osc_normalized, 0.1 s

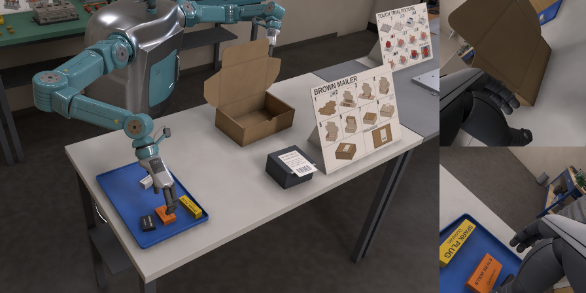R 492 -564 77, 0 0 -100, 85 -52 0, 74, tips 15 2 125, 21 91 126, 4 91 126. L 480 298 149, 6 -16 -99, -33 93 -17, 36, tips 15 -21 125, 21 -72 126, 4 -72 125. Base. Camera 946 -1275 905, -31 74 -60, 90 42 6

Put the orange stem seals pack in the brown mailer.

[0.001, 0.003, -0.006, 0.000, 0.000, 0.000, -0.54, 0.000, 0.000, 0.000, 0.000, 0.000, 0.000, 0.000, 0.000, 0.000, 0.000, 0.000, 0.000, 0.000, 0.000, 0.000, 0.25, 0.000, 0.000, 0.000, 0.000, 0.000, 0.000, 0.000, 0.000, 0.000, 0.000, 0.000, 0.000]
